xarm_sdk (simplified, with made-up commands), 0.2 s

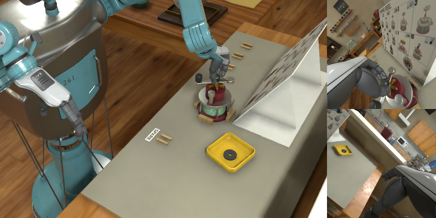R 433 -306 315, 0 0 -100, 100 0 0, 96, tips 15 -12 123, 21 106 124, 4 106 125. L 569 196 164, 1 0 -100, 2 -100 0, 28, tips 15 -25 124, 24 -68 125, 7 -68 125. Base. Camera 993 -702 944, -42 60 -68, 83 55 -3
right.set_servo_cartesian([432.7, -305.5, 315.4, -180.0, 0.1, 90.0])
right.set_gripper_position(850)
right.move_thumb(15.0, -12.0, 123.1)
right.move_index(21.2, 105.6, 124.3)
right.move_middle(4.0, 106.3, 125.3)
left.set_servo_cartesian([568.7, 196.3, 163.7, -180.0, -0.3, 1.1])
left.set_gripper_position(250)
left.move_thumb(15.3, -25.0, 124.5)
left.move_index(23.7, -68.3, 125.5)
left.move_middle(6.6, -68.1, 124.8)
base.move(0.0, 0.0, 0.0)

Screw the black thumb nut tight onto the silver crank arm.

right.set_servo_cartesian([432.8, -305.3, 315.6, -180.0, 0.0, 90.0])
left.set_servo_cartesian([567.7, 195.7, 162.9, -179.6, -0.1, 29.1])
left.set_gripper_position(247)
left.move_thumb(15.4, -24.6, 124.5)
left.move_middle(6.6, -68.3, 124.8)
base.move(0.0, 0.2, 0.0)
